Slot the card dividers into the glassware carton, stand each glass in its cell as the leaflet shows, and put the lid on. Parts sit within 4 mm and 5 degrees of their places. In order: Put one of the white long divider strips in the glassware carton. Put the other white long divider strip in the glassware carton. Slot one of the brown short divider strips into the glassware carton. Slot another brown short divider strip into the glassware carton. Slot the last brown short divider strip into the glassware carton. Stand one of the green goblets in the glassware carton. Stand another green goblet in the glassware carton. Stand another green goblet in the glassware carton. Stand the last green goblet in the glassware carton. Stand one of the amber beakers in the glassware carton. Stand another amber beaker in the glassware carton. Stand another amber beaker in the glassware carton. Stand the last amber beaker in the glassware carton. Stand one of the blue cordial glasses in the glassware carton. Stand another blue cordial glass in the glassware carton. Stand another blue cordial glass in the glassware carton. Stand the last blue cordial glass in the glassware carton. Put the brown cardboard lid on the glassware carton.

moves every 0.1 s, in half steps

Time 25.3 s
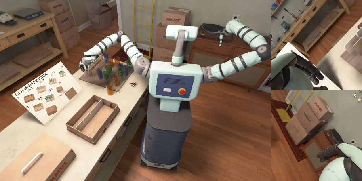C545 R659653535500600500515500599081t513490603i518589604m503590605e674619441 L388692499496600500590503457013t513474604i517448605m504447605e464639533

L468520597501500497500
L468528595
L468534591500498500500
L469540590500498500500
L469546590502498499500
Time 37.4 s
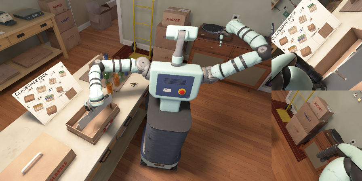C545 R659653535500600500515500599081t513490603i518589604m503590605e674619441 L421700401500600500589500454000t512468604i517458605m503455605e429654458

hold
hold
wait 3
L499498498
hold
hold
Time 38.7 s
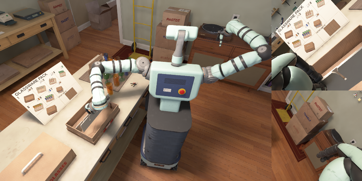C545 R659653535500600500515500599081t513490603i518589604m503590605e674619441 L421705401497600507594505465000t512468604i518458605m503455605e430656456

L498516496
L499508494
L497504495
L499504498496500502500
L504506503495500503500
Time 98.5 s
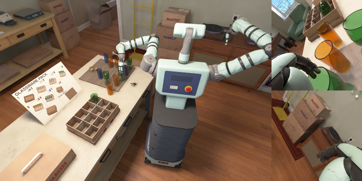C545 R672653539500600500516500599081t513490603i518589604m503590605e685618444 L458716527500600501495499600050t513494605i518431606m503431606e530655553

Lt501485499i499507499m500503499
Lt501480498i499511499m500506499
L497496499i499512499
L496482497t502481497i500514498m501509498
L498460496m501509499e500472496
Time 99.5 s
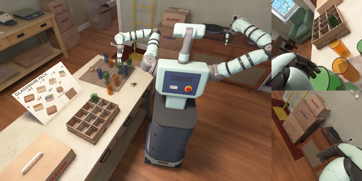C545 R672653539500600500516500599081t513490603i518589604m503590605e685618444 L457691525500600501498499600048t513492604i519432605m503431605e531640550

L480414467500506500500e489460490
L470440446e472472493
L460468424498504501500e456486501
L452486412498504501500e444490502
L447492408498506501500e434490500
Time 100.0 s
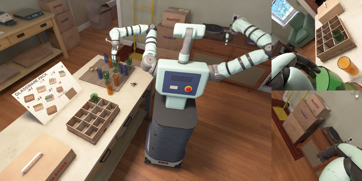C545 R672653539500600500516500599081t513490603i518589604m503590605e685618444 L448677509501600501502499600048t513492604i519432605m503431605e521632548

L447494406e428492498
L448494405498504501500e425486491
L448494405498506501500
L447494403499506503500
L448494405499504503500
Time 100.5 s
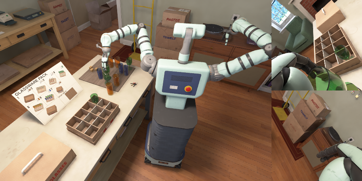C545 R672653539500600500516500599081t513490603i518589604m503590605e685618444 L434676483501600501506499600048t513492604i519432605m503431605e499628544

L448494405499504503500e419480461
L448494405499506503500e422478453
L448496405498506501500e422486448
L447496403498504501500
L448496405499504503500
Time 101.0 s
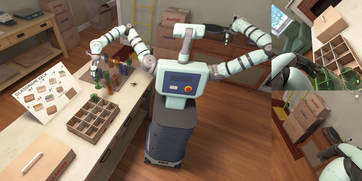C545 R672653539500600500516500599081t513490603i518589604m503590605e685618445 L420675458502600501510499599048t513492604i519432605m503431605e476623530

L448496405499506503500
L448498405499506503500e435500429
L448500405499504503500e438504425
L447502403499504503500
L447504403499506503500
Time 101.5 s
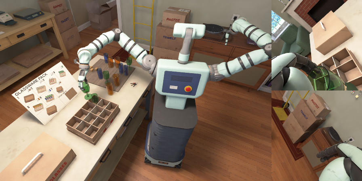C545 R672653539500600500516500599081t513490603i518589604m503590605e685618445 L405675432502600501514498599048t513492604i519432605m503431605e457625509

L448510405499506503500
L448512405500504504500
L449512407500504504500
L450514409497506504500
L453518414497506504500
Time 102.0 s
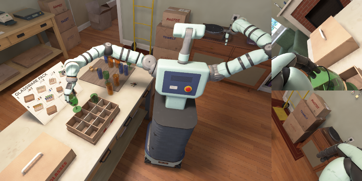C545 R671653539500600500516500599081t513490603i518589604m503590605e686618445 L391680407502600501519499598048t513492604i519432605m503431605e443641485

L464522433499504503500
L477522456
L490510478500502504500
hold
L502496499
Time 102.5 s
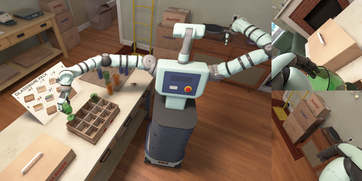C545 R671653539500600500516500599081t513490603i518589604m503590605e686618445 L386684396501600501521499598048t513492604i519432605m503431605e441651472

hold
hold
hold
hold
L504494498
hold
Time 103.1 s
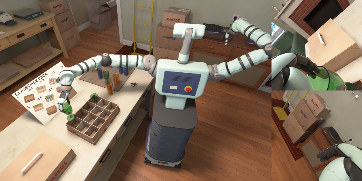C545 R671653539500600500516500599081t513490603i518589604m503590605e686618445 L386684396500600501521499598048t513492604i519432605m503431605e441650473

L502496499
Lt502480497i498513498
hold
L502502499499500498500
L504516498
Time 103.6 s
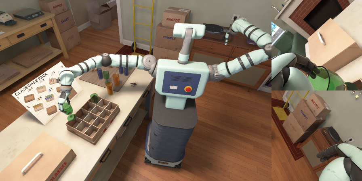C545 R671653539500600500516500599081t513490603i518589604m503590605e685618445 L386685397501600500521500598048t513492604i517432605m503431605e441651473

L504536498499500498500
L504558498
L502574499
L502582499
L504580498
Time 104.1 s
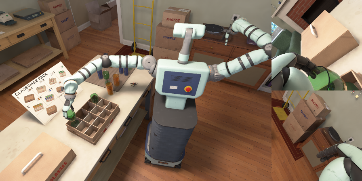C545 R671653539500600500516500599081t513490603i518589604m503590605e686618445 L386705397502600500521500598048t514492604i517432605m503431605e440655474

L502572499
L502556499
L502536499
L502518499t500480497
L501508497
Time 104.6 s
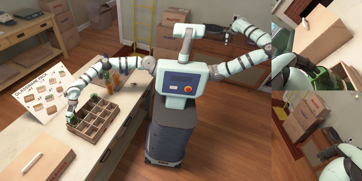C545 R671653539500600500516500599081t513490603i518589604m503590605e686618445 L386717397502600500521500598048t513492604i517432605m503431605e440660474

L501502497
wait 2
L501500497t500485499i499509499m501505499
Lt500495500i500503500m500502500
Lt500501500i500499500m500499500
Lt500501500i500499500e501492497
Lt500501500i500498500m500498500
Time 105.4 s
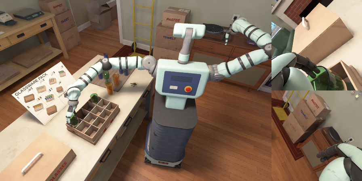C545 R671653539500600500516500599081t513490603i518589604m503590605e686618445 L386718396502600500521500598052t513495604i517430605m503430605e440660473

L500494500t500502500i500498500m500497500
L500478500t500505500i500494500m500493500
L501460502t500509500i500489500m500489500
L505440511500504500500t500511500i500487500m500488500
L510428526500510500500t500508500i500491500
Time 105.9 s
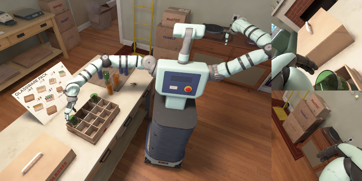C545 R671653539500600500516500599081t513490603i518589604m503590605e685618445 L387708399502600499523500597075t513505605i518417605m503418606e440655475

L520434552500512500500
L527448576500514500500
L531458589502516499500e531420578
L531464594501518497500t500499500e539430577
L529470595499518498500
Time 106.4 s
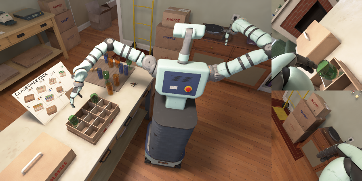C545 R671653539500600500516500599081t513490603i518589604m503590605e685618445 L393696418501600499536501593079t513507604i518415605m503416605e447634495

L531474594501516497500
L534476595501516497500
L532480596502518499500
L532484596502518499500
L532488596504516498500e561468555
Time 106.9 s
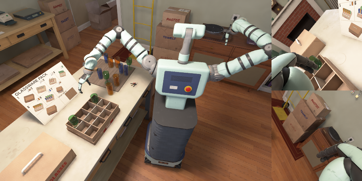C545 R672653539500600500516500599081t513490603i518589604m503590605e685618445 L403691448500600499553501585078t513506604i518415605m503416605e462620514

L532492596502516499500e563472550
L532496596501518497500
L532500596501518497500
L530504596502516499500
L530510596502516499500e564498543
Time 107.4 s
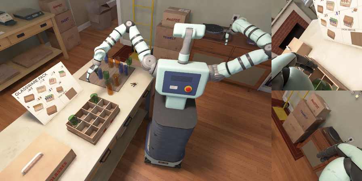C545 R672653539500600500516500599081t513490603i518589604m503590605e685618445 L411691472500600498564501576078t513506604i518415605m503416605e481616528

L530514596502516499500
L531516594504518498500
L531518594504518498500
L530522592502516499500
L528528593502516499500e554520530
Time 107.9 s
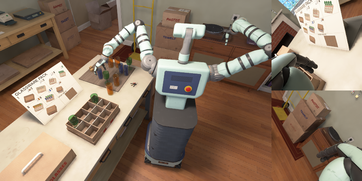C545 R672653539500600500516500599081t513490603i518589604m503590605e685618445 L420697502500600499577501564078t513506604i518415605m503415605e498619539

L528536586502518499500e543518521
L524542573502516499500e532520520
L514542549502512499500
L507536523502508499500
L502520508
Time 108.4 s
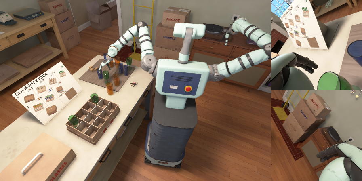C545 R672653539500600500516500599081t513490603i518589604m503590605e685618444 L425708516500600499584500555078t513506604i518415605m503415605e504624544

L500504500502502499500
hold
hold
L499498498
hold
L497498499
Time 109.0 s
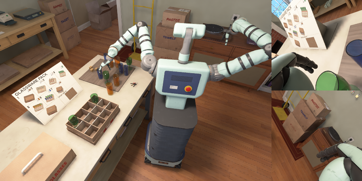C545 R672653539500600500516500599081t513490603i518589604m503590605e685618444 L425709517501600500584500554078t513506604i518415605m503415605e504624543

L497498499
hold
hold
L499522498t500497500i500503500m501502500
L499542498501500502500t500491500i500509500m501508500
L497536499t500488500i500512500m500512500
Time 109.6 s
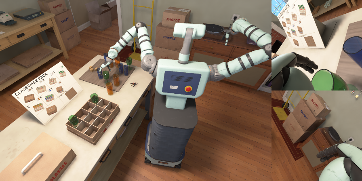C545 R672653539500600500516500599081t513490603i518589604m503590605e685618444 L425712517500600500584500554075t513504605i517417605m503416605e501626544

L497518499t500489500i500511500m500512500
Lt500489500i500512500m500512500
L500498496i500512500m500512500
Lt500499500i500505500m500501500
L501498497t500491500i500502500m500501499
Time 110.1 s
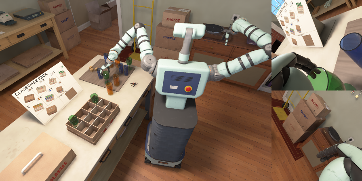C545 R672653539500600500516500599081t513490603i518589604m503590605e685618444 L424716517500600500584500554051t513495605i518432606m503431606e499627544

Lt500482498i500505499m500502498
Lt501476497i500510498m500505498
Lt501479498m500506499
Lt501480497i499514498m501509499
hold
L501496497
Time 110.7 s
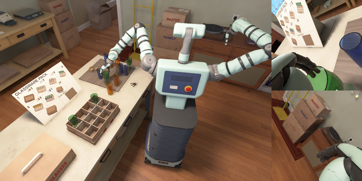C545 R672653539500600500516500599081t513490603i518589604m503590605e685618444 L424716517500600500584500554049t513492604i518431605m503429605e499627544

hold
hold
L499480494
L495464485500496500500
L490450465500486500500
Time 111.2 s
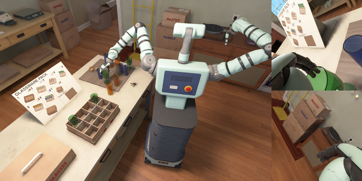C545 R672653539500600500516500599081t513490603i518589604m503590605e685618444 L424713516500600500583500555049t513492604i518431605m503429605e501626544

L483440441500478500500e497490493
L480440425500472500500
L476446416500468500500
L474450413500468500500
L474452413498468501500e457506489
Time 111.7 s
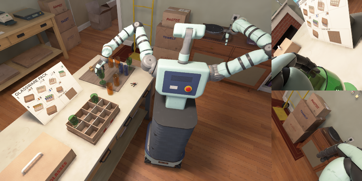C545 R672653539500600500516500599081t513490603i518589604m503590605e685618444 L418698496500600501566499575049t513492604i518431605m503429605e495624541

L476450412498466501500e454506487
L476450412500466500500e449506482
L476450412500468500500e445508477
L476452412498468501500e443510474
L475460410498466501500e437510466
